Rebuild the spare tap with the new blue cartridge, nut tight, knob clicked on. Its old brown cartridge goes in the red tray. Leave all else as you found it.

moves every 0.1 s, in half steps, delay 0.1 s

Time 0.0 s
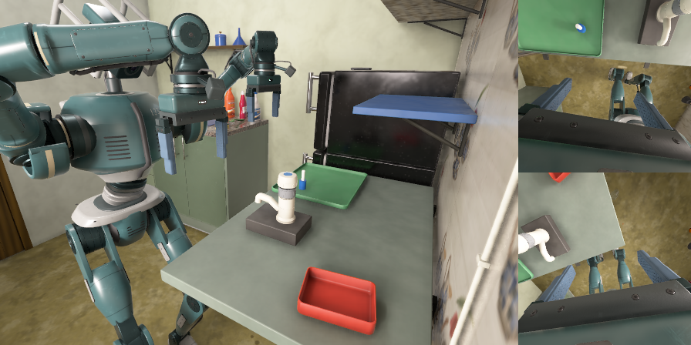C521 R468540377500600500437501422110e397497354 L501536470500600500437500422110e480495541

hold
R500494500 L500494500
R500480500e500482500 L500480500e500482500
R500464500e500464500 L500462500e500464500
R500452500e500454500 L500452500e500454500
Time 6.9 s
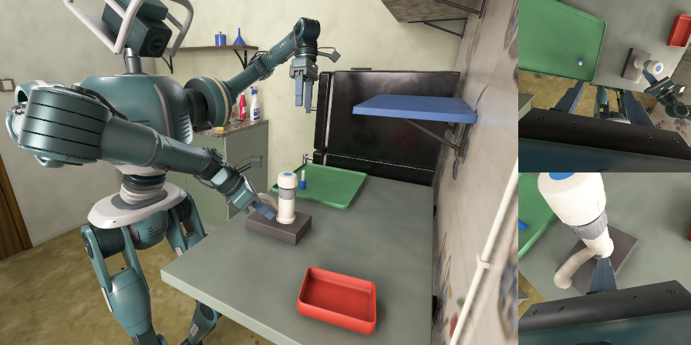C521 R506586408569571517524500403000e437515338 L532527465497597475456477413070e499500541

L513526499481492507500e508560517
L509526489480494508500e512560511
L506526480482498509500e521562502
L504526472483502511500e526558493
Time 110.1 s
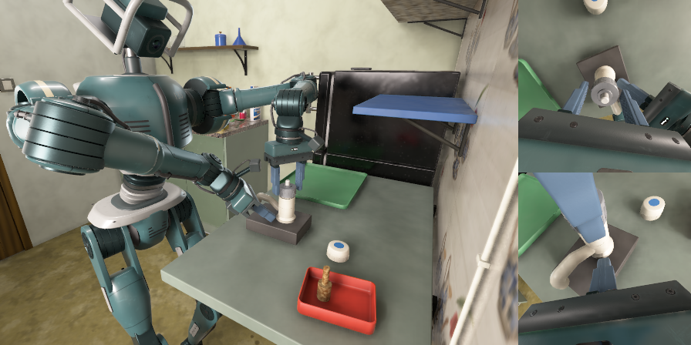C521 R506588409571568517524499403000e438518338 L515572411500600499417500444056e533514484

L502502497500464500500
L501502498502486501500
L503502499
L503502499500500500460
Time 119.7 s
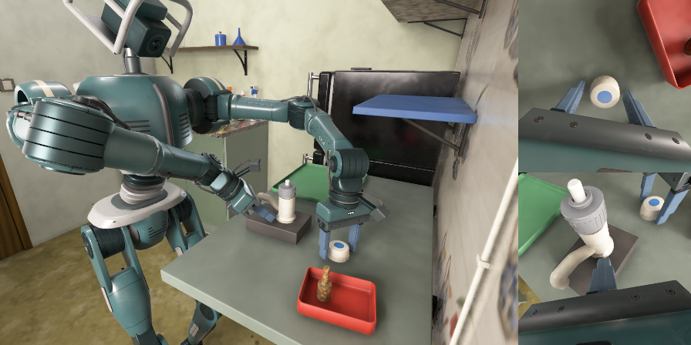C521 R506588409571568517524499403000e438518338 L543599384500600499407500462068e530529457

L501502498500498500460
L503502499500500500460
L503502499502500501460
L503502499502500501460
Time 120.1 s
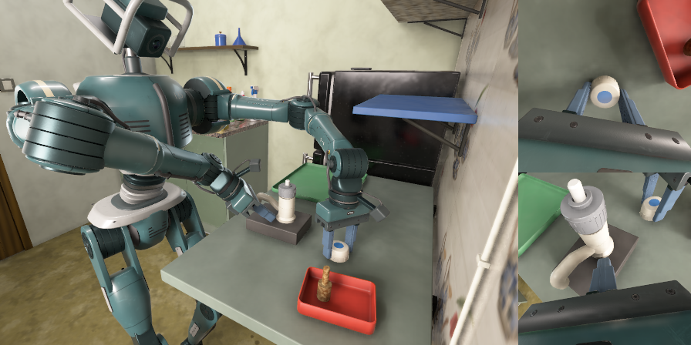C521 R506588409571568517524499403000e438518338 L543599384500600500408500462048e530529457

L501502498500500500490
L503502499500500500490
L503502499500500500490
hold
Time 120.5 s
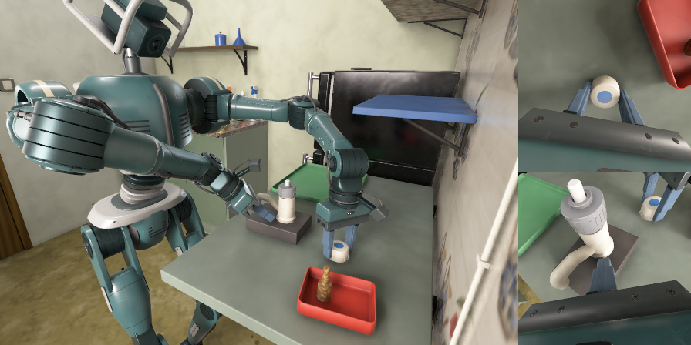C521 R506588409571568517524499403000e438518338 L543599384500600500408500462048e530529457

hold
hold
hold
hold
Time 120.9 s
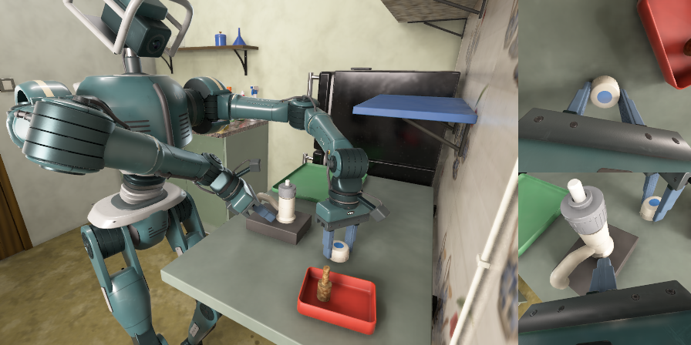C521 R506588409571568517524499403000e438518338 L543599384500600500408500462048e530529457

L503482499
L502460501
L497432505
L489412512
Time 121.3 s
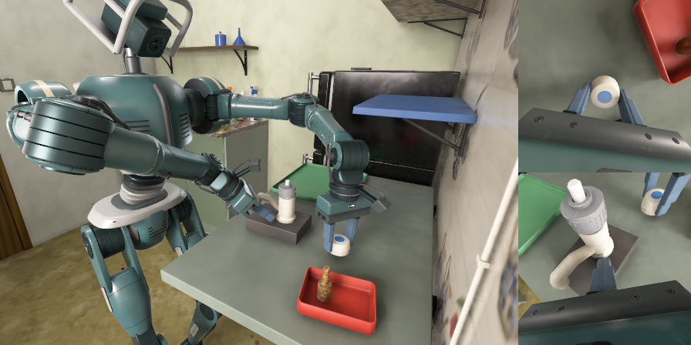C521 R506588409571568517524499403000e438518338 L542591385501600500408500462048e531525458

L481398518
L476400525e503444528
L468406534
L458414544
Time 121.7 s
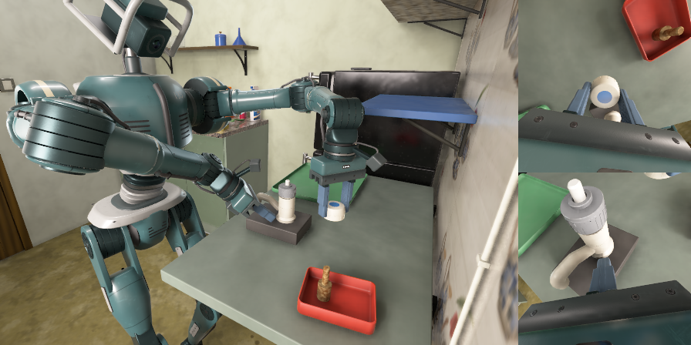C521 R506588408571568517524499403000e438518338 L537570390501600499408500462048e532514465

L446434555
L436454563
L430476569
L434492566e502492559
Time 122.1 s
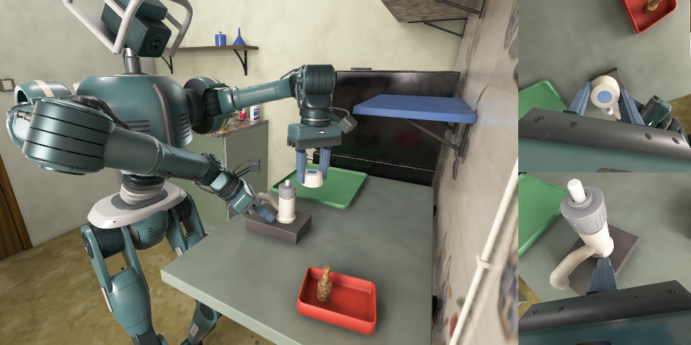C521 R506588409571568517524499403000e438518338 L524559402501600499408500461048e532509477

L447502554e500496546
L466504537e499496531
L483504518
hold
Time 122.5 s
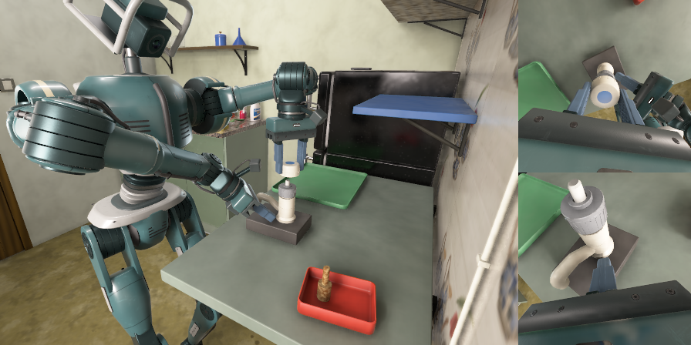C521 R506588409571568517524499403000e438519338 L515558411500600499408500461048e532508485

hold
hold
hold
L502512497
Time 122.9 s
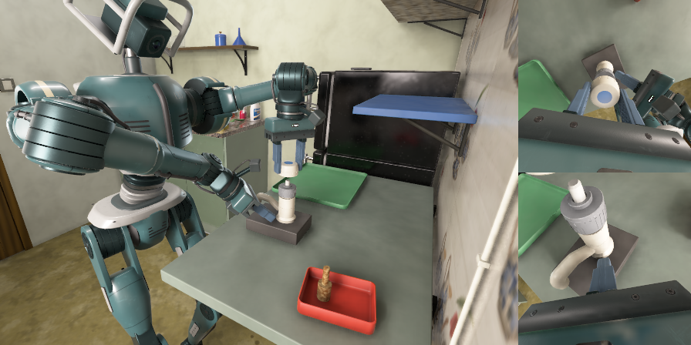C521 R506588409571568517524499403000e438518338 L515558411500600500408500461048e532508484

L503522495
L505528496
L504528498
L503528499
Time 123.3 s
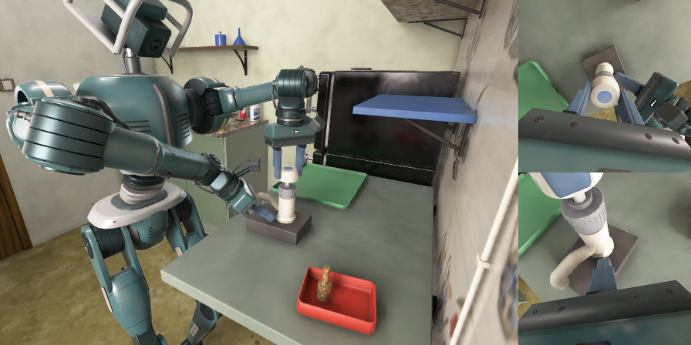C521 R506588409571568517524499403000e438518338 L515563411500600500408500462048e533510484

L503528499
L504528498
L504532498
L504542498
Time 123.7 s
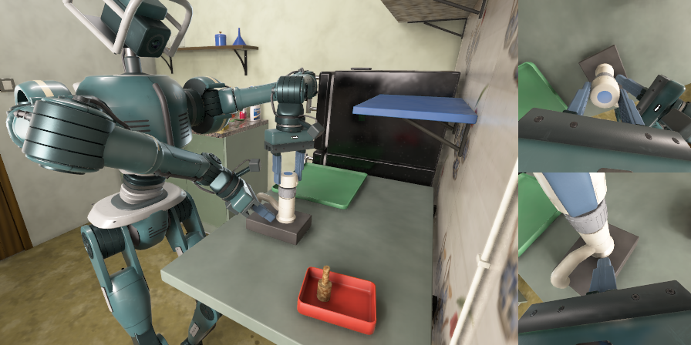C521 R506588409571568517524499403000e438519338 L515565411501600499408500461048e533511484

L504552498
hold
L504544498
hold
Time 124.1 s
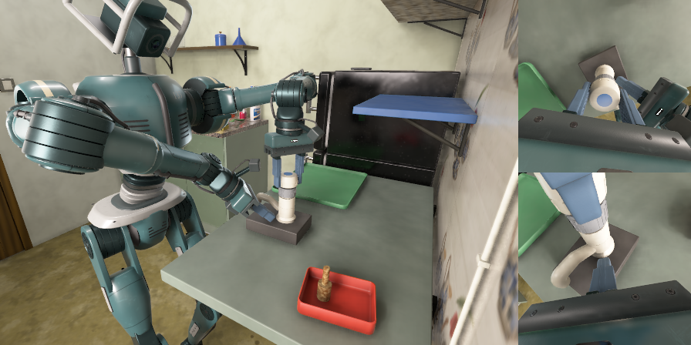C521 R506588409571568517524499403000e438519338 L515568411501600499408500461048e533512484

hold
L504526498
L504514498
L503504499
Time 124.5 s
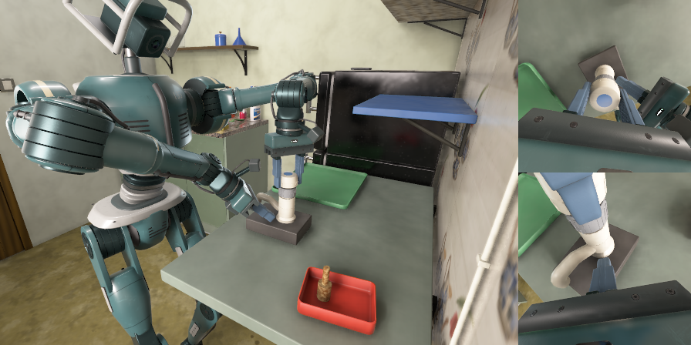C521 R506588409571568517524499403000e438519338 L515568411501600499408500461048e533512484

L503494499
hold
L504492498
hold
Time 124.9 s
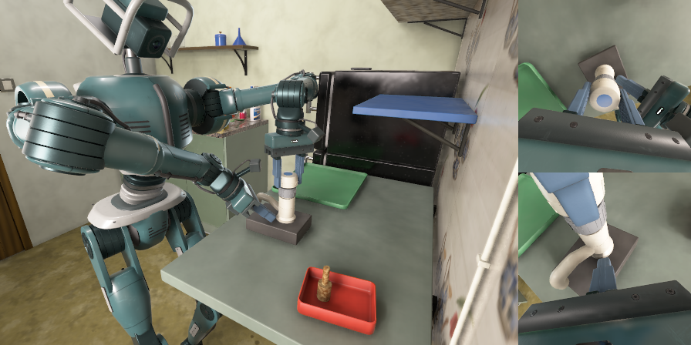C521 R506588408571568517524499403000e438518338 L515568411500600499408500461048e533512484

hold
R497518498 L504496498502502501538
R497500498 L504498498
R498468499 L500504500502500501500
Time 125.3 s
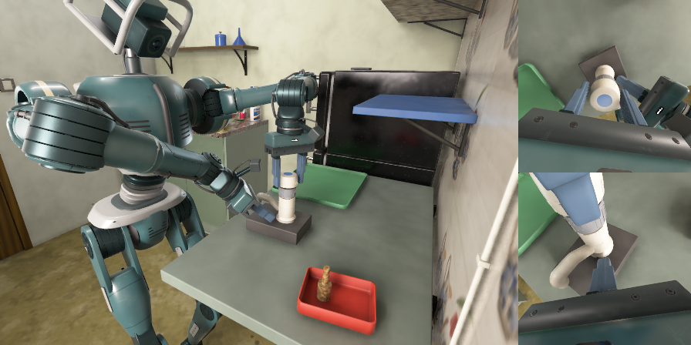C521 R506588408570570517524500403000e438517338 L516567410500600499407500462063e533512484

R498434499501500503540 L499500502
R484418487500500500540 L499482502
R471422476500500500540 L498462503e496480502
R458438465500500500540 L497442512e494472513
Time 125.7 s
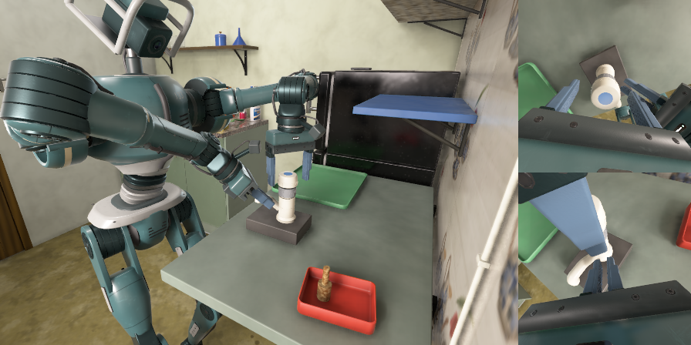C521 R503573406569570517524500403019e432504336 L516563411500600500408500462086e533510484

R453456462499500502540 L493432529e493472529
R460474466499500502532 L487450556e492482552
R472484477 L480478576
R486494488 L484494571
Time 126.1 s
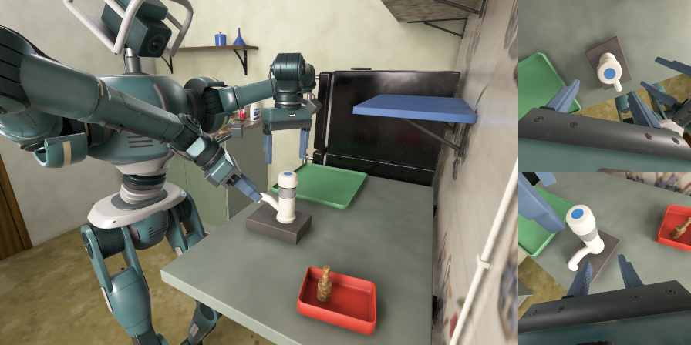C521 R495566399569571517524500403055e421497331 L513553421500600499408500462086e531507494

L488498550
L496500524
hold
L500502500
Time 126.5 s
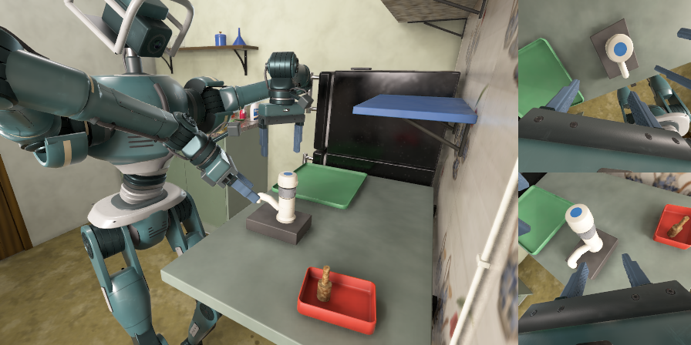C521 R494566398569571517524500403060e420497331 L512552428500600499408500462086e530508500

hold
R500500500
hold
L497500501
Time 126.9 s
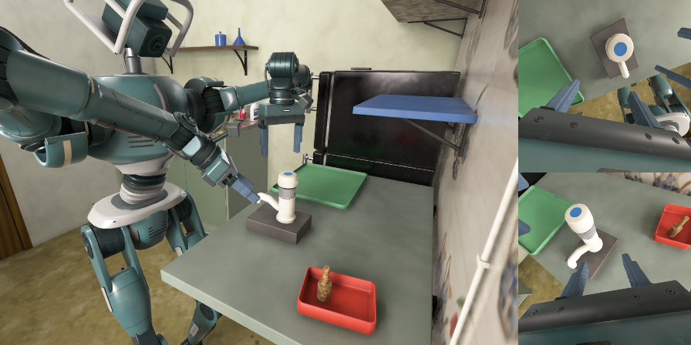C521 R494566398569571517524500403060e420497331 L511552428500600500408500462086e530508500

hold
hold
hold
L500500500
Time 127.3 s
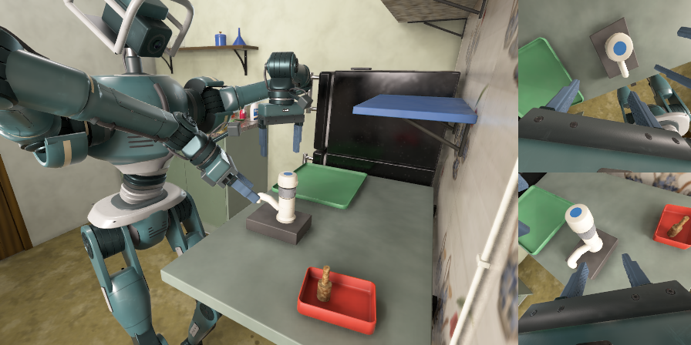C521 R494566398569571517524500403060e420497331 L511552428500600500408500462086e530508500

hold
hold
hold
hold
